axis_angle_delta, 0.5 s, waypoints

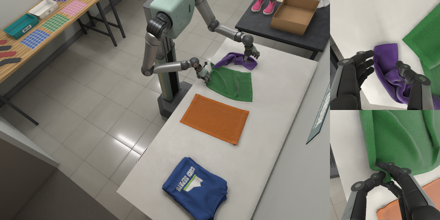R 361 -72 847, 38 21 -90, 92 0 39, 0, tips 0 -7 142, 23 -5 144, 0 11 149, -23 -7 141. L 593 243 911, 19 26 -94, -42 -85 -32, 50, tips 0 35 145, 23 -33 147, 0 -33 147, -23 -33 147. Base. Camera 885 -1111 2266, -40 37 -84, 82 56 -14

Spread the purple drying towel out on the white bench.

right position: 0.0 0.1 0.0; thumb: 0.0 1.6 -1.0; index: 0.0 -0.7 -0.4; middle: 0.0 -2.1 -1.0; ring: 0.0 0.0 0.0
left position: 1.4 0.1 -1.7; rotation: -0.65 0.47 0.60 15.4; gripper: 5.1; thumb: 0.0 0.0 0.1; index: 0.0 0.0 0.0; middle: 0.0 0.1 0.0; ring: 0.0 0.1 0.0
base: 0.0 0.0 0.0
